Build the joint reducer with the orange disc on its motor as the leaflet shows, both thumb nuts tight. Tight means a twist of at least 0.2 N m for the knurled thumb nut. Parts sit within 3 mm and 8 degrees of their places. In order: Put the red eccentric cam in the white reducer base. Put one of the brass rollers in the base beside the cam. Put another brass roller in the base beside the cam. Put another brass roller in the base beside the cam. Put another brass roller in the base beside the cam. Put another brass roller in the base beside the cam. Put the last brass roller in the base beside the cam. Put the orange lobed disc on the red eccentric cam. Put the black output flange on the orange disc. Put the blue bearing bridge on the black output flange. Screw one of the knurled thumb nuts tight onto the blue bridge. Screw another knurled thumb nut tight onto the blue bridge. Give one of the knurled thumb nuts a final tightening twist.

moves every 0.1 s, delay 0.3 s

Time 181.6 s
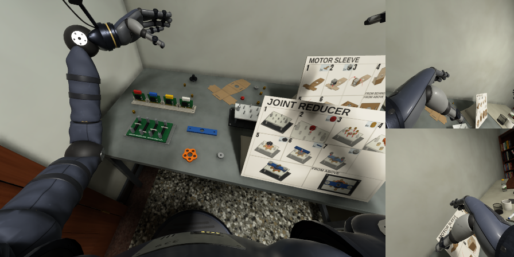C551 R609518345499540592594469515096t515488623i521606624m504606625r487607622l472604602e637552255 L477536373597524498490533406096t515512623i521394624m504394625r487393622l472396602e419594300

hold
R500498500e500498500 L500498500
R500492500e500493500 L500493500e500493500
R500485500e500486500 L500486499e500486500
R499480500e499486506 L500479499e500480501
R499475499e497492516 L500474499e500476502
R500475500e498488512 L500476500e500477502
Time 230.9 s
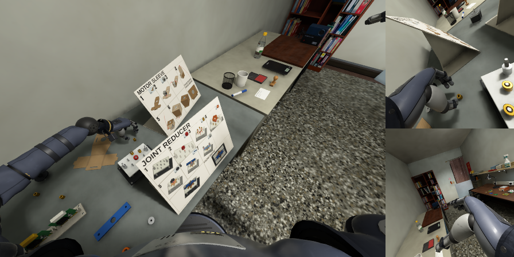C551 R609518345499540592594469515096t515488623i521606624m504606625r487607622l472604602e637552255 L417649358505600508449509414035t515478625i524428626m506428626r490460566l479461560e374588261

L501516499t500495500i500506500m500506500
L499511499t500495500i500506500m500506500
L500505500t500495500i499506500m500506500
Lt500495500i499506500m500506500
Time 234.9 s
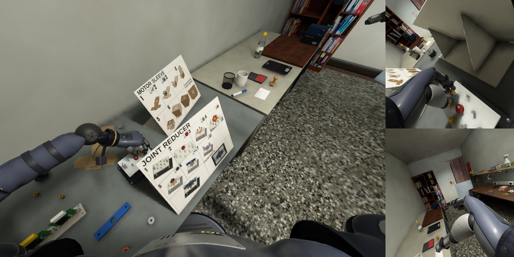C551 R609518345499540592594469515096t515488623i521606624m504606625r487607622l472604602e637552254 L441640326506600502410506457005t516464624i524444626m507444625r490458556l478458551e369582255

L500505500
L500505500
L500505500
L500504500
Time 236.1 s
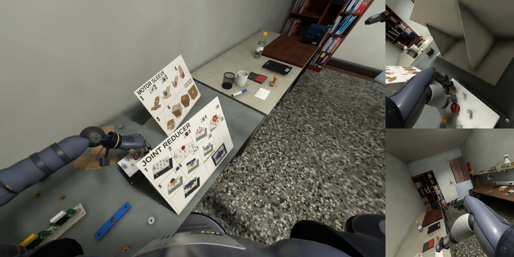C551 R609518345499540592594469515096t515488623i521606624m504606625r487607622l472604602e637552254 L441646326507600500410506457005t516464624i524444626m507444625r490458556l478458551e371585255

L500500500t500502500i500498500m500498500
L500498500t500503500i500497500m500497500
L500492500t500503500i500496500m500496500e497493501
L500485500500500499500t500507500i500490500m500492500r500501502l500501501
L499478499502498497500t499509500i500488500m500489500l500500503
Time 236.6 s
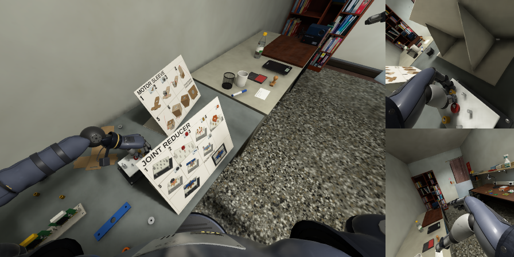C551 R609518345499540592594469515096t515488623i521606624m504606625r487607622l472604602e637552254 L441646326507600500410506457009t516466625i524443626m507442625r490458556l478458551e371585255

L499476499504495495500i500491499r500501506l500501504
L499476499505493492500r500501504l501503504
L499479498506492491500l501502505
L498482499507492491500r500500502
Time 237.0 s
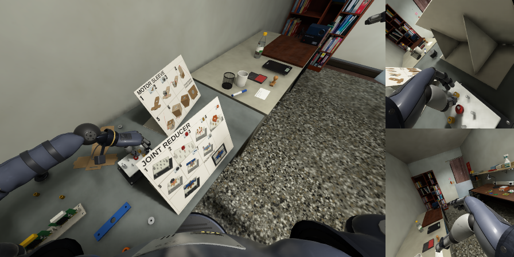C551 R609518345499540592594469515096t515488623i521606624m504606625r487607622l472604602e637552254 L441638326509600502411509455026t515474625i524432626m507433625r490459558l478459553e369582254

L499485499506493492500r500500502
L500488499504495495500r500500502l500500502
L500490499503497497500r500500502
L500494500502498498500r500500502
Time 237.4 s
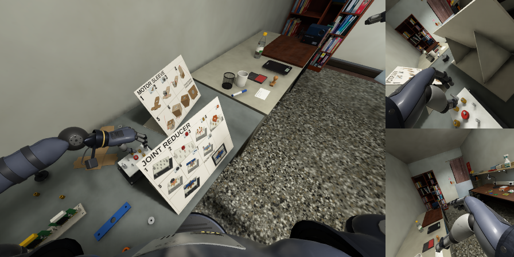C551 R609518345499540592594469515096t515488623i521606624m504606625r487607622l472604602e637552254 L441629326521597513419525447032t515476625i524430625m507430625r490460562l479461558e365575247

L500498500r500500502
hold
hold
B500500501
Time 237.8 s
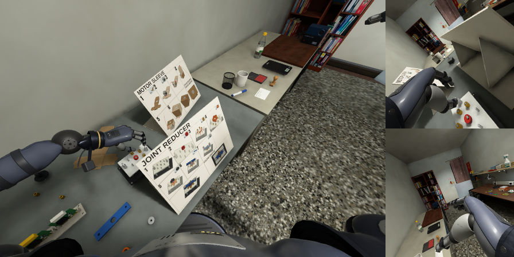C551 R609518345499540592594469515096t515488623i521606624m504606625r487607622l472604602e637552254 L441625326525595518423531444032t515477625i524430625m507430625r490460565l478461560e364572243

B500500508
B500500523
L499500500 B500500539
R497500501 B500500552
L498500499 B500500562
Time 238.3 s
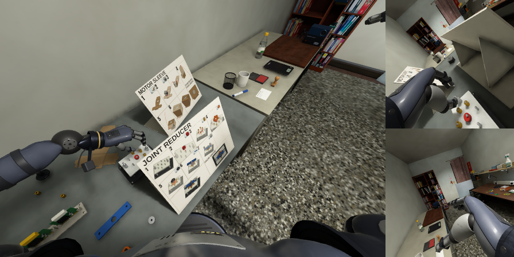C551 R609518345499540592594469515096t515488623i521606624m504606625r487607622l472604602e637552253 L441625326525595518423531444032t515477625i524430625m507430625r490460566l479461560e364572244

B500500567
R500499500 B500500568
L500500500 B500500565
B500500558
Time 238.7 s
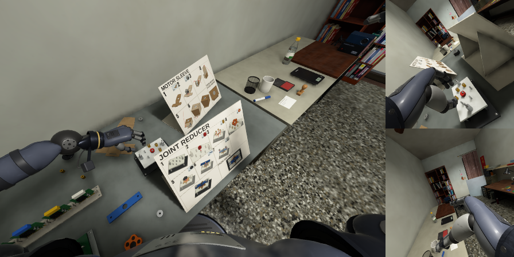C551 R608518345499540591594469515096t515488623i521606624m504606625r487607622l472604602e638553252 L441625326525595518423531444032t515477625i524430625m507430625r490460566l479461560e364572246

B500500547
R501500499 B500500534
B500500519
L502500500
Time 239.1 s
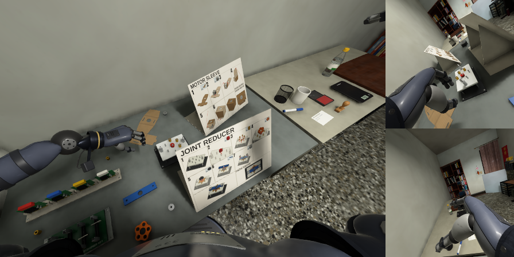C551 R608518346499540592594469515096t515488623i521606624m504606625r487607622l472604602e637554254 L441626326525595518423531444032t515477625i524430625m507430625r490460566l479461560e364572245

R502500499
hold
hold
hold
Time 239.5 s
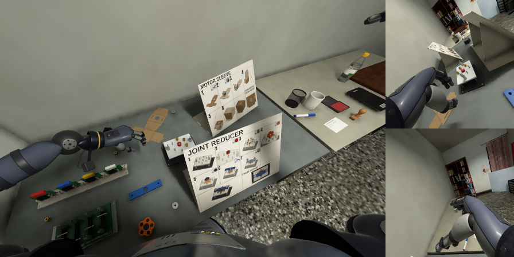C551 R609518345499540592594469515096t515488623i521606624m504606625r487607622l472604602e637553256 L441626326525595518423531444032t515477625i524430625m507430625r490460566l479461560e364572243

hold
hold
hold
Le502510496
Le504518493
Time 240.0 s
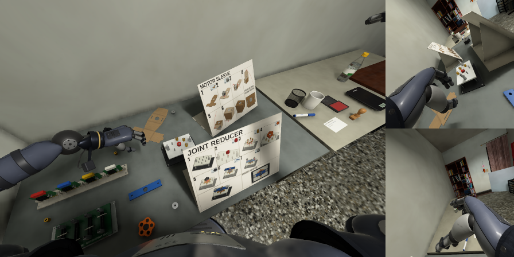C551 R609518345499540592594469515096t515488623i521606624m504606625r487607622l472604602e637552255 L441626326525595518423531444032t515477625i524430625m507430625r490460566l479461560e364572243

Le505520492
Le506520493
Le508522493
Le510525493
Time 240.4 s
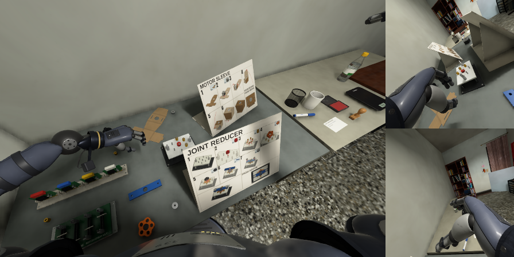C551 R609518345499540592594469515096t515488623i521606624m504606625r487607622l472604602e637552255 L441625326525595518423531444032t515477625i524430625m507430625r490460566l479461560e365576242

Le513528493
Le516531493
Le518532494
Le518529495
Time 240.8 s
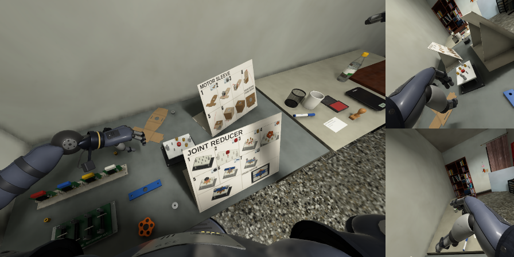C551 R609518345499540592594469515096t515488623i521606624m504606625r487607622l472604602e637552255 L441626326525595518423531444032t515477625i524430625m507430625r490460566l479461560e370589238

hold
hold
hold
L494494496500499500500t500502500i500498500m499498500
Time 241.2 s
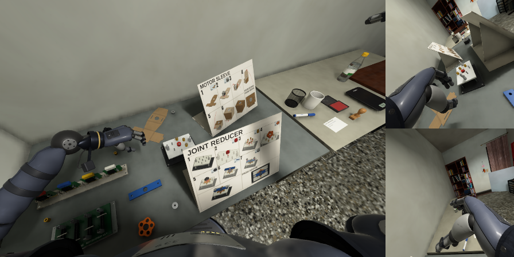C551 R609518345499540592594469515096t515488623i521606624m504606625r487607622l472604602e637552255 L441625326525595518423531444032t515477625i524430625m507430625r490460566l479461560e376599235

L487488490500498500500
L479485484500496500500e489482476
L473484479501494499500e492483465
L468487474502493498500e505499455
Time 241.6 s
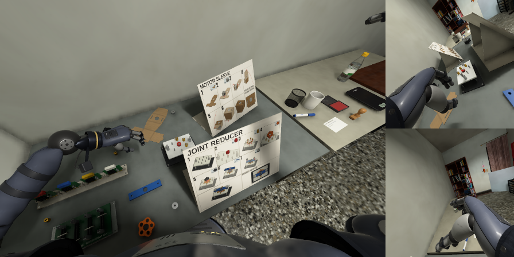C551 R609518345499540592594469515096t515488623i521606624m504606625r487607622l472604602e637552255 L439624325524595519423531443033t515477625i524429625m506429625r490460566l479461560e375599234

L464492472502492497500e517511449
L461496471501490498500e523511449
L459498469500489499500e525507452
L459501469500489500500e525505456
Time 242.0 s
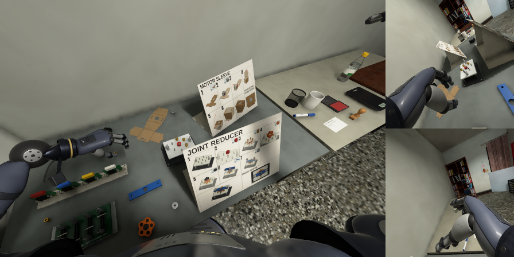C551 R609518345498540592594469515096t515488623i521606624m504606625r487607622l472604602e637552255 L427618315525594523430534437035t515478625i524428625m506428626r490460566l479461560e374594219

L459503469499488501500
L460506470498487501500
L461509471497487501500
L461513471497487502500
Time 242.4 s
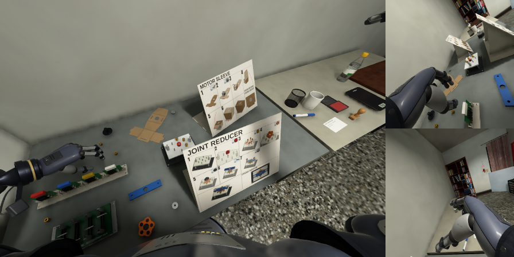C551 R609518345499540592594469515096t515488623i521606624m504606625r487607622l472604602e637552255 L409617302522593528442536427036t515478625i524428625m506428626r490460566l479461560e385598198

L462516471496488502500
L463520472496488501500
L464523474497488501500
L466526475497488502500
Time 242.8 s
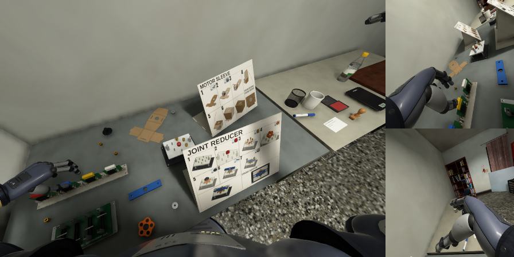C551 R609518345499540592594469515096t515488623i521606624m504606625r487607622l472604602e637552255 L391621288514595528457532416036t515478625i524428625m506428626r490460566l479461560e396599184

L468529476495489502500e518511497
L468530477492490502500e511510501
L469530479490491503500
L472527480490492503500
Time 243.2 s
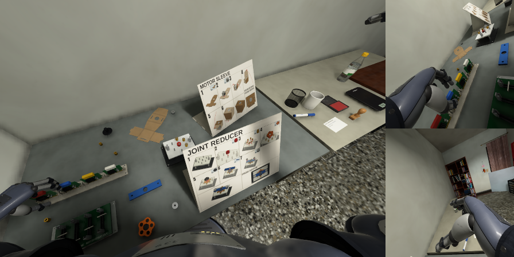C551 R609518345499540592594469515096t515488623i521606624m504606625r487607622l472604602e637552255 L375632277508596526473527408036t515478625i524428625m506428626r490460566l479461560e404599178

L476523483491494502500
L482516488494496501500
L489510492497498501500
L494506496
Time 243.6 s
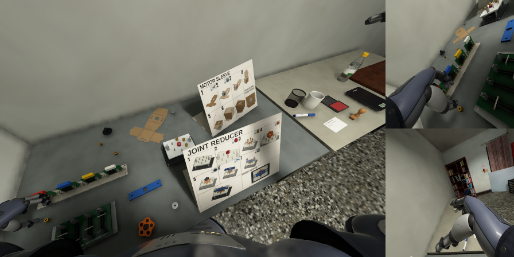C551 R609518345499540592594469515096t515488623i521606624m504606625r487607622l472604602e637552255 L362645267502599513485513402036t515478625i524428625m506428626r490460566l479461560e407601178

L497503498
hold
hold
L500507499500499500500t500495500i500503500m500504500
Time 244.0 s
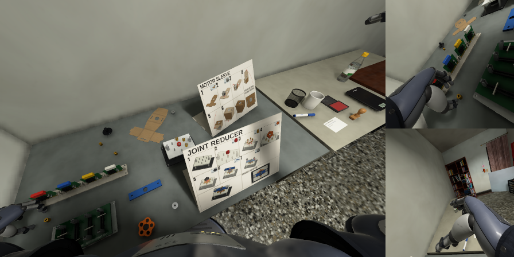C551 R609518345499540592594469515096t515488623i521606624m504606625r487607622l472604602e637552255 L358649263501600509487509401036t515478625i524428625m506428626r490460566l479461560e405601179

L499515498t500494500i500505500m500505500
L500519498t500494500m500505500
L500519499t500495500i500505500m500505500
L500515500t500495500i500505500m500505500
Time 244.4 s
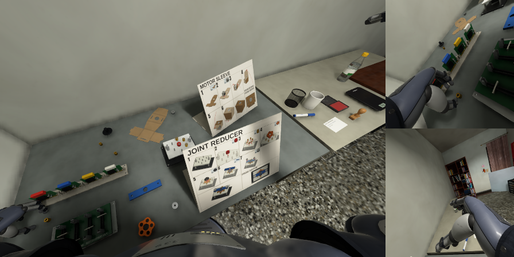C551 R609518345499540592594469515096t515488623i521606624m504606625r487607622l472604602e637552255 L357651263501600509488509401032t515476625i524429625m506429626r490460566l479461560e405601179

L500510500t500495500i500505500m500505500
L500505500t500495500i500505500m500506500
Lt500495500i500505500m500505500
Lt500495500i500505500m500506500
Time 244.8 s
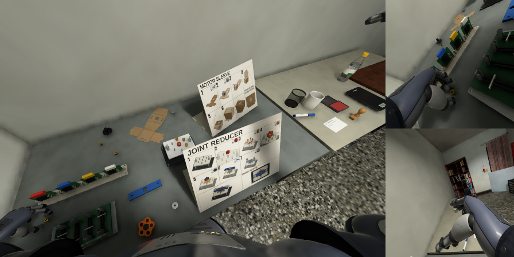C551 R609518345499540592594469515096t515488623i521606624m504606625r487607622l472604602e637552255 L357659263501600509488509401019t515470625i524436625m506436626r490460566l479461560e407604181

L500500500t500495500i500505500m500506500
Li500506500m501506500
Lt500496498i499502499m500502498
Lt501491496i499503498m500503497r500500498l500500498
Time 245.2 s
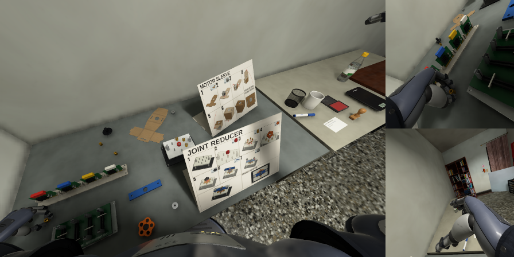C551 R609518345499540592594469515096t515488623i521606624m504606625r487607622l472604602e637552255 L357660263501600509488509401008t515465625i524441626m506442626r490460566l479461560e407604181

Lt501486495i498504498m499504497r500500497l501500497
Lt501487496
Lt501489497i499506498m500505498r500500497l501499497
L500498500r500500497
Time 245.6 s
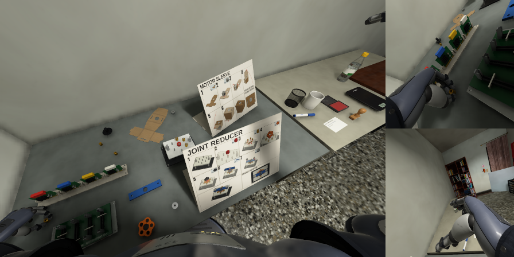C551 R609518345499540592594469515096t515488623i521606624m504606625r487607622l472604602e637552255 L357660263501600509488509401006t515464624i524442625m506443625r490460565l478461559e407604181

L500491500t501491497l500500498
L502482501500501500500t501490497r500500497l500500498
L513475507503503499500
L524471513507505499500i498506498r500499497l500499498
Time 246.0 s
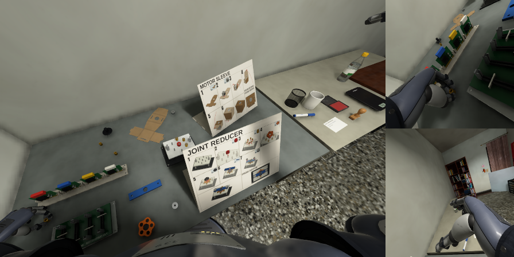C551 R609518345499540592594469515096t515488623i521606624m504606625r487607622l472604602e637552255 L357659263501600509488509401005t515463624i524442625m506443625r490460561l479460555e407604181

L533470516510506498500
L538471518511507497500
L541475521509509497500r499499498l500499498
L543480523505510498500
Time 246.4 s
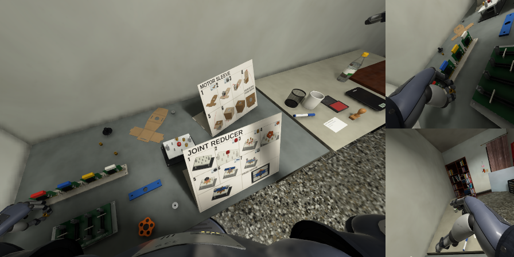C551 R609518345499540592594469515096t515488623i521606624m504606625r487607622l472604602e637552255 L365647267502599516482516403005t515463624i524442625m506444625r490459558l479460553e408603179

L544485525502510499500
L545488526501511499500r500498499
L546490526500512499500
L546493526500512500500
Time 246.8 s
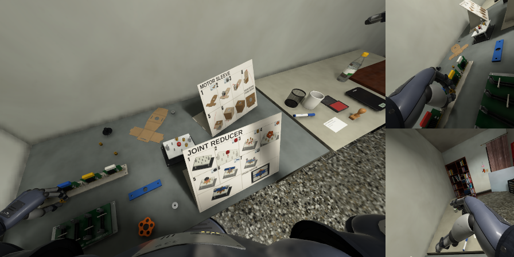C551 R609518345499540592594469515096t515488623i521606624m504606625r487607622l472604602e637552255 L386637278509596525468526409005t515463624i524442625m506444625r490458556l478458551e412605178

L546495527500512500500
L547496526500512499500
L547496526500512499500
L547497526500512500500
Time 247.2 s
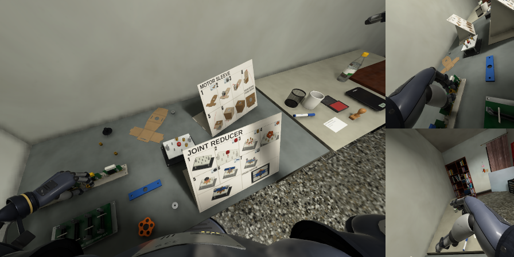C551 R609518345499540592594469515096t515488623i521606624m504606625r487607622l472604602e637552255 L404633289513596523454526415005t515463624i524442625m506444625r490457556l478458551e407606183

L547499527500513500500
L547499527500513499500
L546499526500512499500e493515549
L546500526500512499500e501517551
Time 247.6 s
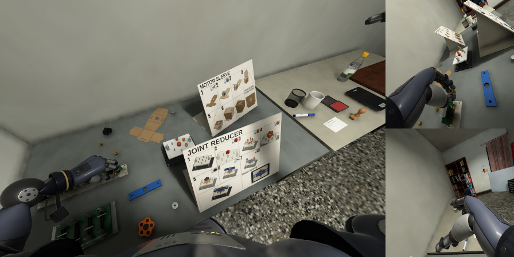C551 R609518345499540592594469515096t515488623i521606624m504606625r487607622l472604602e637552255 L425632300517597520439526425005t515463624i524442625m506444625r490457556l478458551e398610196

L547500527500511499500e508518552
L548500527500511499500e514517552
L548500527500511500500e520515553
L548500527499510502500e524513555
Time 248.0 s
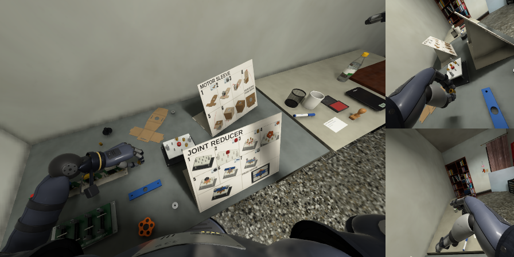C551 R609518345499540592594469515096t515488623i521606624m504606625r487607622l472604602e637552255 L446632312521597515426526438005t515463624i524442625m506444625r490457556l478458551e394616217

L549501527497509506500e529508560
L549502527495508509500e533503563
Re500499499 L544505524495507509500e533498554
L537510520496506508500
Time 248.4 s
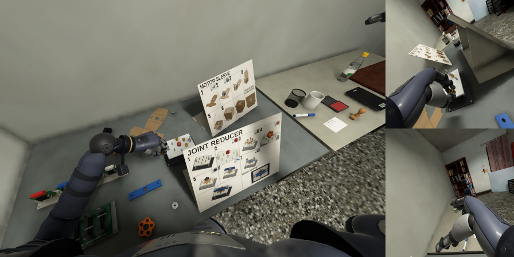C551 R609518345499540592594469515096t515488623i521606624m504606625r487607622l472604602e637552255 L467633324520597510417522450005t515463624i524442625m506444625r490457556l478458551e402623242

L522514511498503505500
L508515504500501502500
L501509501500501500500t500490496m500504498
L500502500
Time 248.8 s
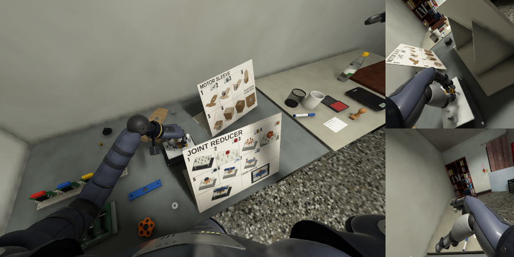C551 R609518345499540591594469515096t515488623i521606624m504606625r487607622l472604602e637552254 L484636333507600501410507457005t515463624i524442625m506444625r490457556l478458551e415623265

L500500500
hold
hold
hold
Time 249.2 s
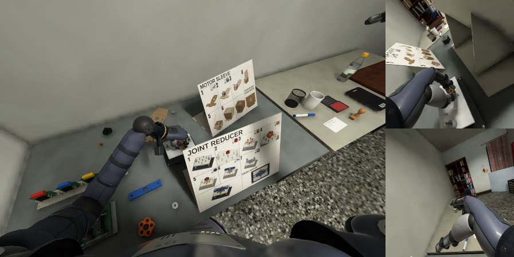C551 R609518345499540592594469515096t515488623i521606624m504606625r487607622l472604602e637552255 L485640334506600501409506458005t515463624i524442625m506444625r490457556l478458551e418623266

hold
L499501500500500499500
L498502499499500498500
L498503499499500498500
L499504499
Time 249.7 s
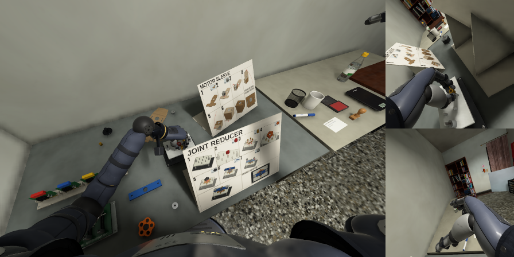C551 R609518345499540592594469515096t515488623i521606624m504606625r487607622l472604602e637552255 L485640334507600501409507458005t515463624i524442625m506444625r490457556l478458551e417623266

L500505500
L500505500
L500504500
L500504500
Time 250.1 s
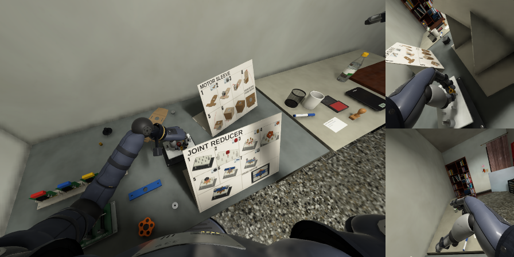C551 R609518345499540592594469515096t515488623i521606624m504606625r487607622l472604602e637552255 L485641334509600500410508458005t515463624i524442625m506444625r490457556l478458551e417623265

L500505500
L500505500
L500504500
L500504500
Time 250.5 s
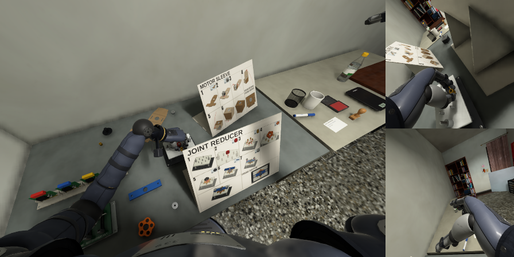C551 R609518345499540592594469515096t515488623i521606624m504606625r487607622l472604602e637552255 L485643334509600500410508458005t515463624i524442625m506444625r490457556l478458551e417624264

L500504500
hold
hold
hold
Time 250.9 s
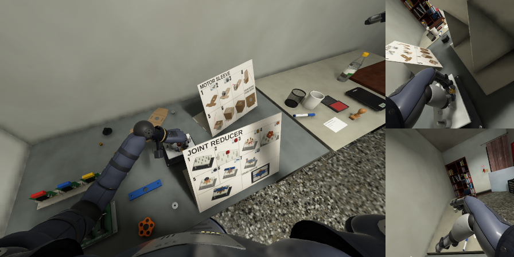C551 R609518345499540592594469515096t515488623i521606624m504606625r487607622l472604602e637552255 L485646334509600500410508458005t515463624i524442625m506444625r490457556l478458551e417624263

Lt500495499i500503499m500502499
L500500499t500499500i500500501m500501500
Lt500502500i500498500m500498500
L499498500t500502500i500497500m500497500
L500491500t500504499i500496499m500496499
